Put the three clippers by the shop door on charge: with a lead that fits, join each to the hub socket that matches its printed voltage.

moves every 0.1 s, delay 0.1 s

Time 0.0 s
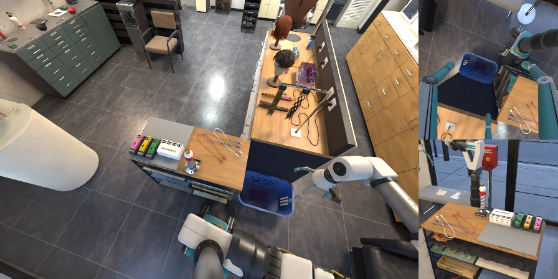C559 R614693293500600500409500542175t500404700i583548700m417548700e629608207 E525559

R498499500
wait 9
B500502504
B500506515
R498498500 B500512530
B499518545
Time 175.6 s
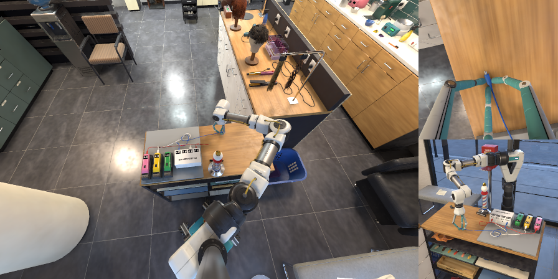C560 R519754412500600500442500418015t500488699i513508699m488507699e583658350 E458560

Rt500499500i501500500m504498500
Rm504498500
Rt500498500m504498500
Rm504498500
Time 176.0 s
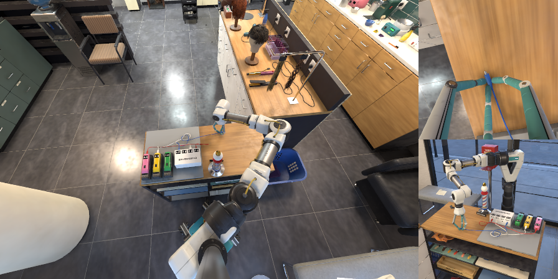C560 R519754412500600500442500418013t500487699i514508699m492505699e584658350 E458560

Rm504498500
Rm505498500
hold
Rt500504499i494498498m505497498
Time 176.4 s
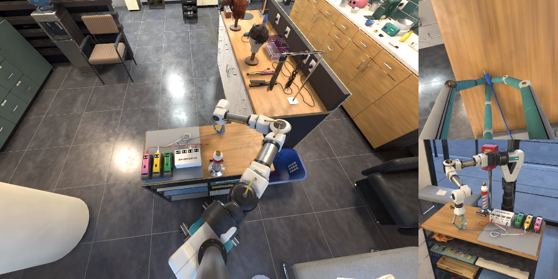C560 R519754412500600500442500418011t500487700i515508700m494503700e584658350 E458560

Rt500510496i486493495m512493494
Rt500515494i479489491m519489490
Rt500513495i479488492m519491491
Ri479488492m519492491
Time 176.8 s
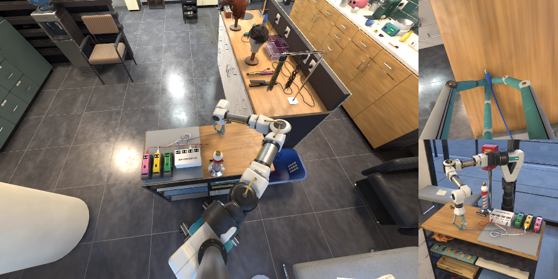C560 R519755412500600500442500418005t500492697i513507698m496500698e584658350 E458560

Ri480488492
R500500498
R500501498t500511496
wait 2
Rm519493491
R500502499
hold
Rm520494491
hold
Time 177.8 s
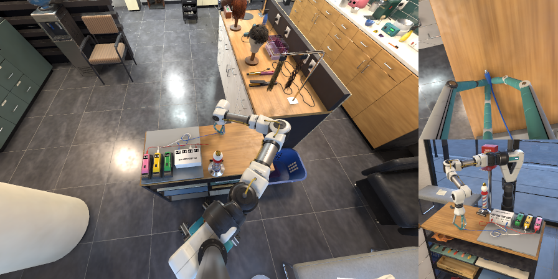C560 R519755412500600500442500418005t500492697i513507698m497501698e583658350 E458560

hold
R500500498
R500496498
R500489498m520495492
R500480498
R500471498i479487491
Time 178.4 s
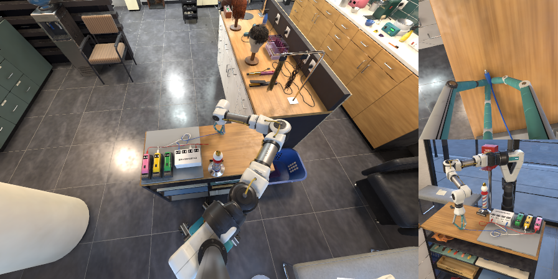C560 R519753411500600500442500418004t500493697i513507699m497501698e584658349 E458560

R500467498
R500471498
R500478499
R500487499
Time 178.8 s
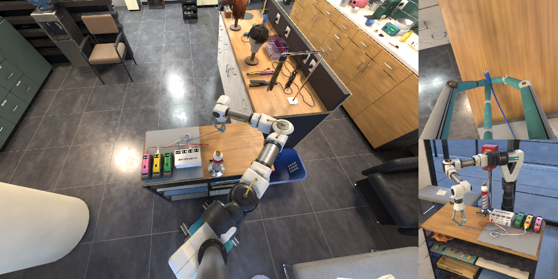C560 R519743411500600500442500418004t500493697i513507699m497501698e585656348 E458560

hold
hold
Rt500510497i478488491m521496491
hold
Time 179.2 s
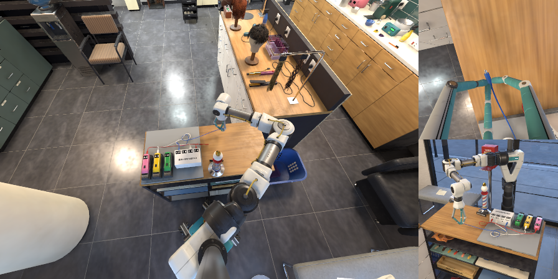C560 R519741411500600500442500418004t500493697i513507699m497501698e585656348 E458560

R499498498
R494498496500503500500
R487497494500506500500
R475496489500512500500
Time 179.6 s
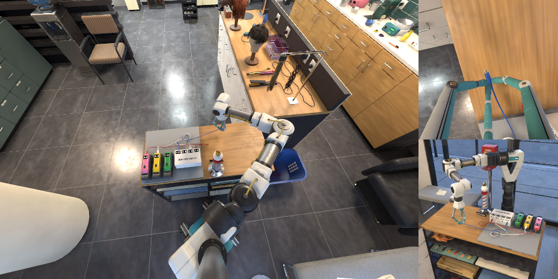C560 R518741411500600500441500419004t500493698i513507699m497501698e585656348 E458560

R464495485500517500500e484496512
R452494481500523500500
R443493479500527500500
R438493478500530500500
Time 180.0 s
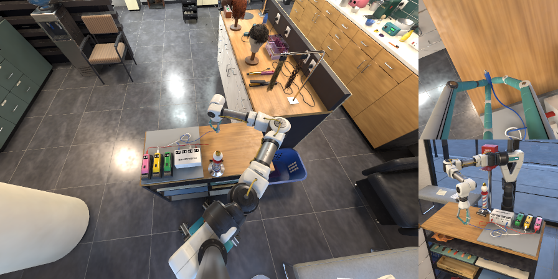C560 R506740406500600500425500434004t500493698i513507699m497501698e577655353 E458560

R437492478499530500500
R438492479499531500500
R439492480499531500500e457496518
R440493480500531500500e456494516
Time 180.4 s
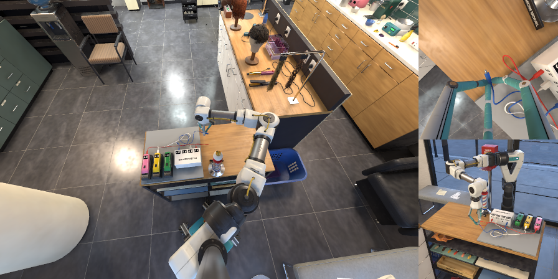C560 R484737399500600499406500465004t500493698i513507699m497501698e563654360 E458560

R440492481500531500500t500509497i477489491m521497492
R441492482500530500500
R442493482499531500500
R444493483499531500500t500508497i477487490m521497491
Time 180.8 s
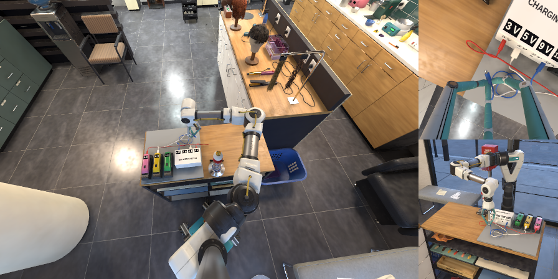C560 R463735393501600498400501501004t500493698i513508699m497502698e547652365 E458560

R445493482500531500500e453496506
R447494482500530500500t500511495i477486489
R448495482500529500500
R451500480500526500500i478486490
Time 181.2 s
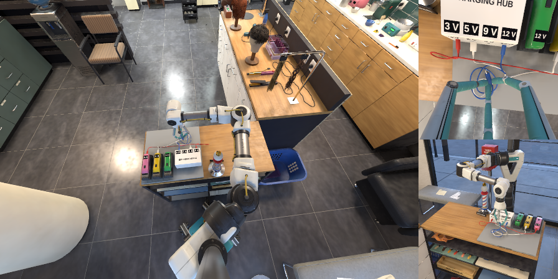C560 R445734388500600498407501537004t500494697i513508699m497502698e531651366 E458560

R455507478500521500500t500510496
R462514476500516500500t500509497i478487490m520496492
R469518475500511500500e472506497
R478518476500507500500i477488490e478507498
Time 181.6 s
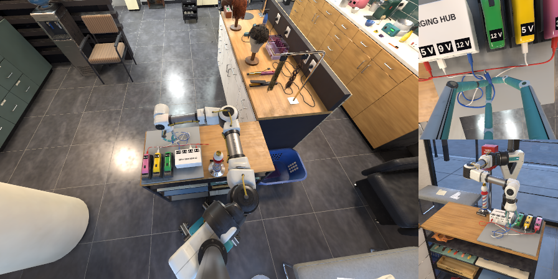C560 R430737381500600497419502559004t500494697i514507699m497503698e518653366 E458560

R485514479m519496492
R492510484
R496504490500501501500
R499501494
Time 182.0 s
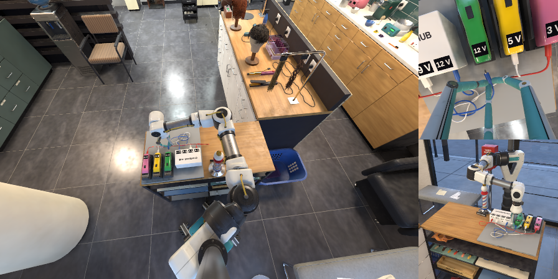C560 R425741374500600497422502562004t500494697i513507699m497503698e515654365 E458560

hold
hold
Rt500510496m518495492
hold
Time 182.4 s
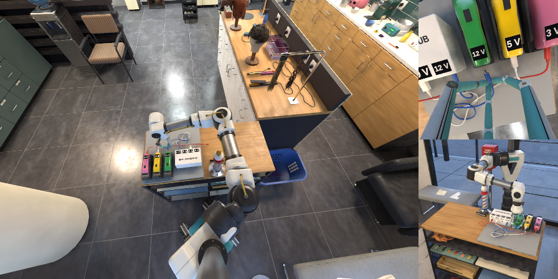C560 R425742373500600497422502563004t500494697i513507699m497503698e515654365 E458560

hold
hold
hold
R501499499
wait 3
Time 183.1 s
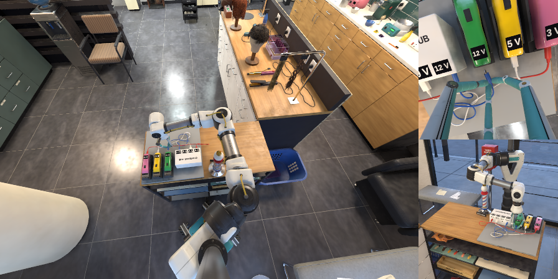C560 R425742373500600497422502563004t500494697i513508699m497502698e515654365 E458560

R500499497500501499500t500511496i478487490m517494493
R501499495499502499500
R501499493499504499500
R502498493498505499500
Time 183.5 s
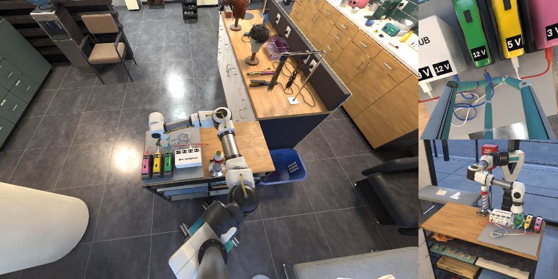C560 R425742372501600496424503565004t500494697i513507699m497502698e515654365 E458560

R502498492
R501498493499502499500
R500499492
R500499492
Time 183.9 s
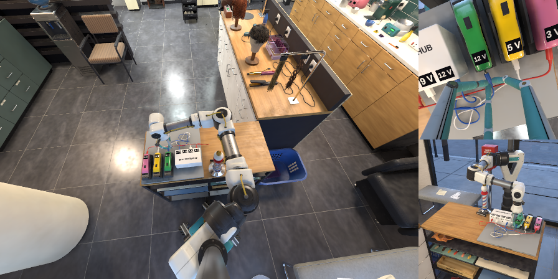C560 R426742370502600495426505567004t500494697i513507699m497502698e515654365 E458560

R500499493
R501499494
Rt500509497i478486490m517493493
hold
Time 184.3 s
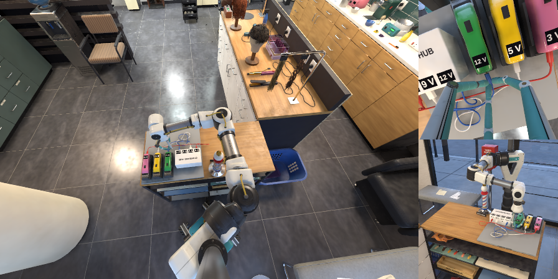C560 R426742369502600495426505567004t500495697i513508699m497503699e515654365 E458560

hold
R500499497499500500500
R500499496
R499499494498500500500
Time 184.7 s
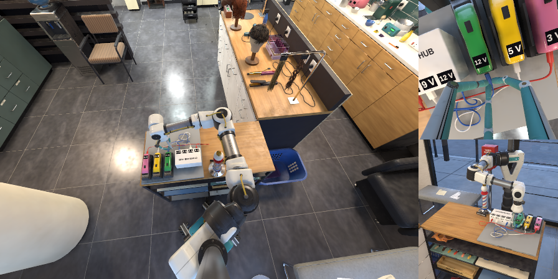C560 R426742369502600494426505567004t500495697i513508699m497503699e515654365 E458560

R499499493498500500500
R499499491497500499500
R500499490496500499500t500509496i479484489m517491492
R499499489
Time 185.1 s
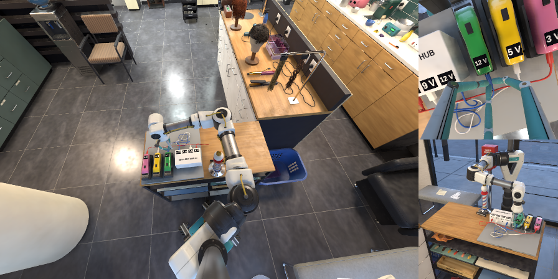C560 R426742367502600491427507568004t500496697i512509699m496504699e514654364 E458560

R499499489497500500500
Ri480486492m519487490
hold
hold
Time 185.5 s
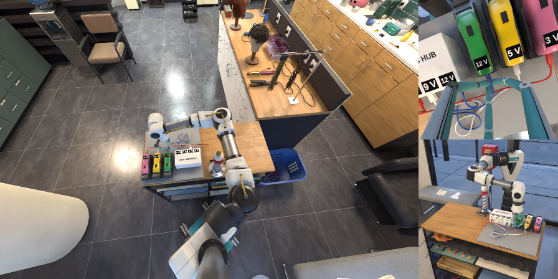C560 R425742366502599489427509568005t500497696i511511699m495505699e514654364 E458560

hold
R500500490i481484491
R500500489
R500500488
R500500488
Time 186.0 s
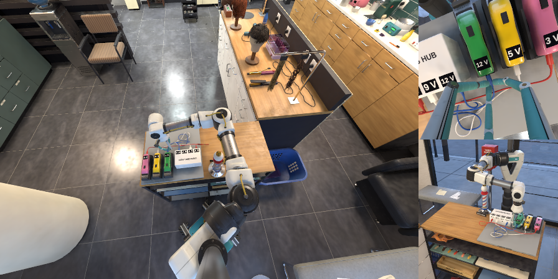C561 R425742366502599490427508568005t500497696i511511699m495505699e514654364 E458560

R500500488t500506498i482482491m520487490
hold
hold
R500501492
R500501494
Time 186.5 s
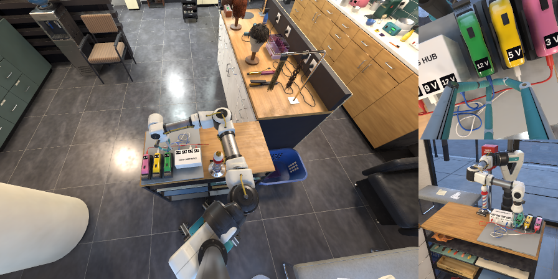C561 R425742365502599490427508568005t500497696i511511699m495505699e514654364 E458560

R500501498
R500501501
R500500503499499499500m521488490
R501500503
